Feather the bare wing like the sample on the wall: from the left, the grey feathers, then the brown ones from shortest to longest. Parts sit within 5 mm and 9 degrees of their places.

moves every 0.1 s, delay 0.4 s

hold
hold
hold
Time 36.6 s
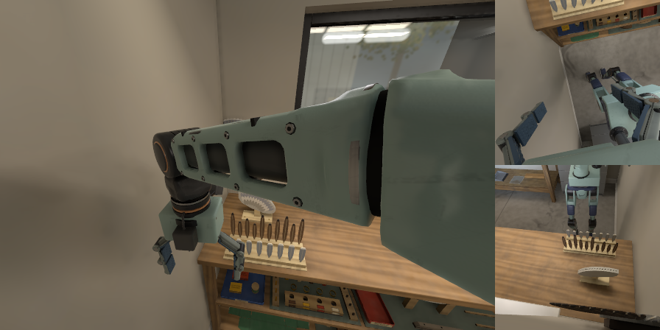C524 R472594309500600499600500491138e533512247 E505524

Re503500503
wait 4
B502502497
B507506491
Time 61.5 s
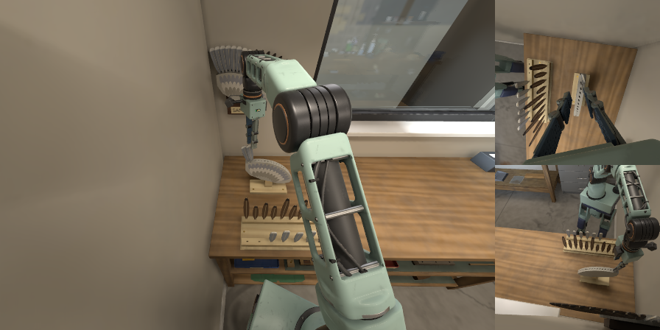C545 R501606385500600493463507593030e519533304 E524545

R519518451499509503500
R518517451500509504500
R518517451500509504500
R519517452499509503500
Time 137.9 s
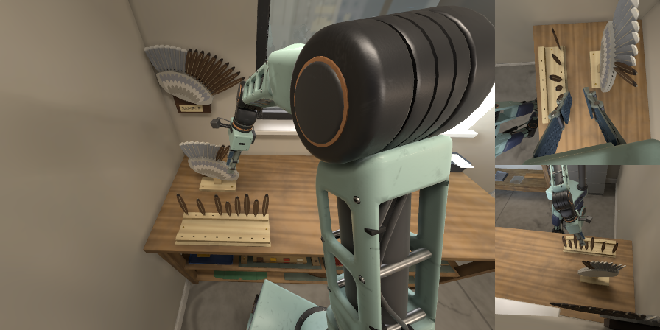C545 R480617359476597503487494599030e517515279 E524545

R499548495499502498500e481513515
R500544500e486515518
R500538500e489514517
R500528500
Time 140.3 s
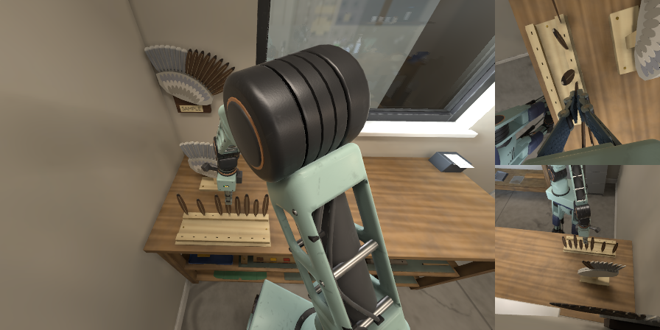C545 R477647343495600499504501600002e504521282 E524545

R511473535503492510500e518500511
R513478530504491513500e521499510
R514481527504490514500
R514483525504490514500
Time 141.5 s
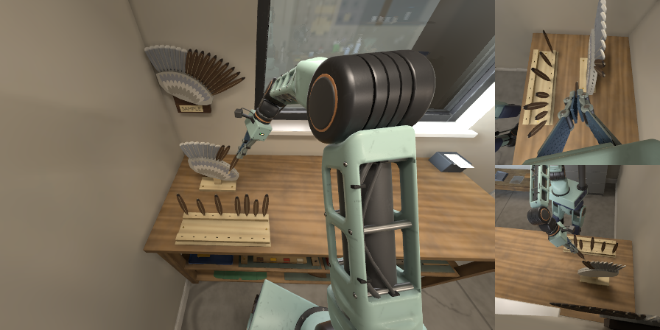C545 R490615379454589501476486596002e527523295 E524545

R489506510501500501500
R494504502
hold
hold
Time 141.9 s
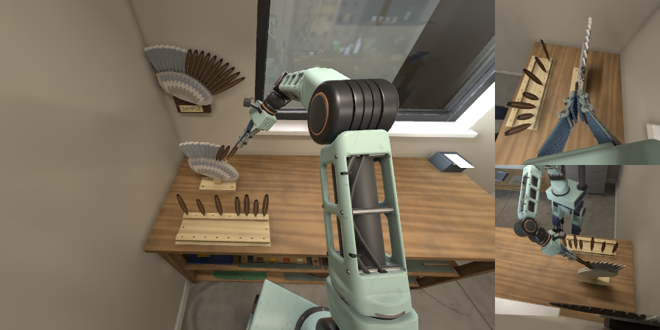C545 R489612392443582499469480593002e533533306 E524545

hold
R499501501
R498502501
R498504501
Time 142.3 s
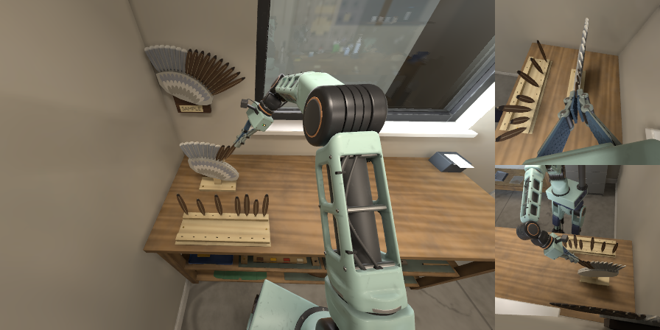C545 R486613393443582500470479593002e532535308 E524545

R498504500
R497504500
R497505500
hold
R499501500
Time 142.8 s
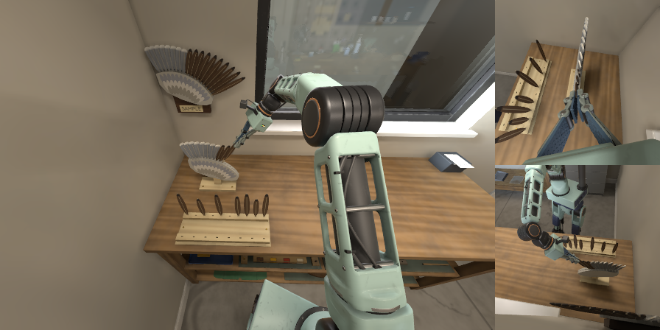C545 R486614393443582500470479593002e532536309 E524545

hold
hold
R496507500
R492514500e493505503
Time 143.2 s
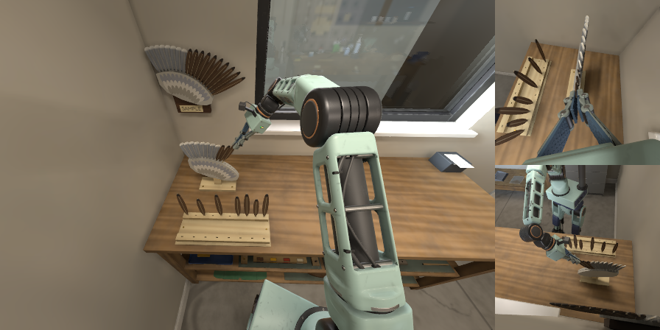C545 R485616393443582500469479593002e531536309 E524545

R492513500
R495507500500500500524
hold
hold
hold
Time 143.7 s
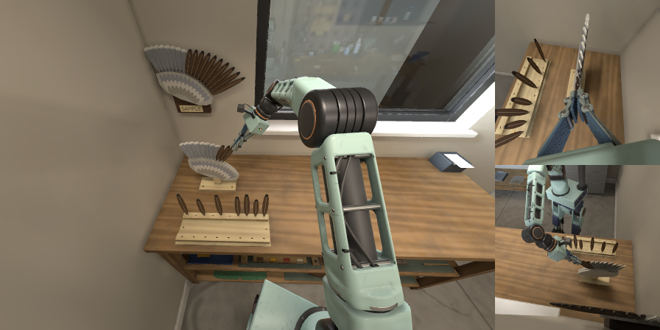C545 R483618393443582500469479593002e530537310 E524545

hold
hold
hold
hold
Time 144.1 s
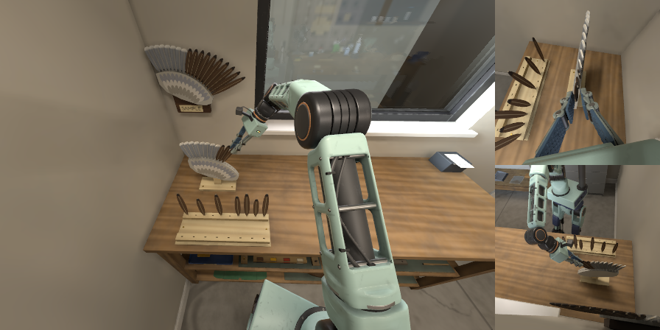C545 R482621393443582499469479593023e529538310 E524545

R506493500
R512487499
R517481492
R517480481
R513487467499501498500
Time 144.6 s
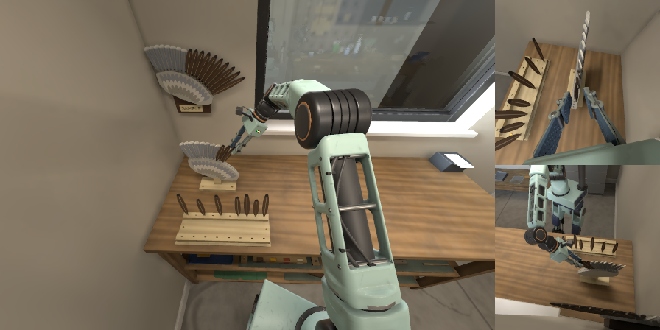C545 R482620393443582499469479593030e529538310 E524545

R509498456499503495500
R510505454497506491500
R515507457496509488500
R517508463496510487500
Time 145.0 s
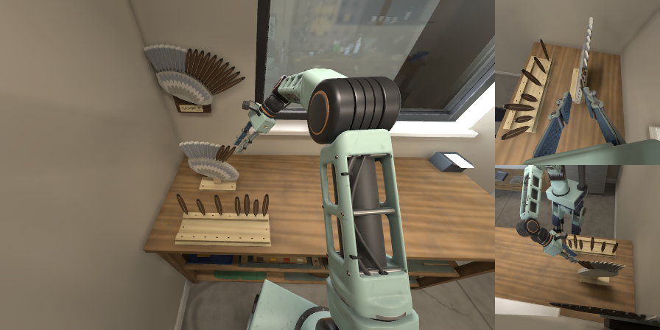C545 R489612388443582500470479593030e532532305 E524545

R517509466496510486500
R516509467495510486500
R517509467495510486500
R517510467496510486500
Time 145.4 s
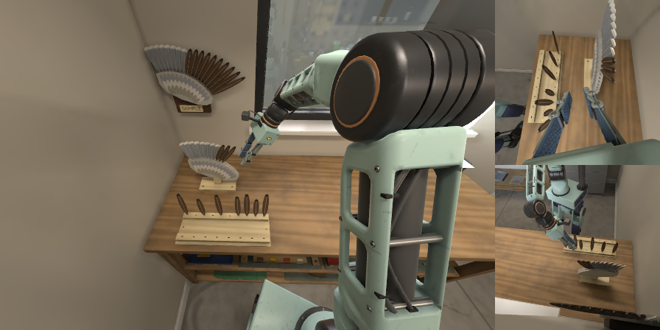C545 R494615368455589503478486597030e531518288 E524545

R516512468496510486500
R514522471496509488500
R511532477496507490500e489501500
R507540487498504494500e487506512
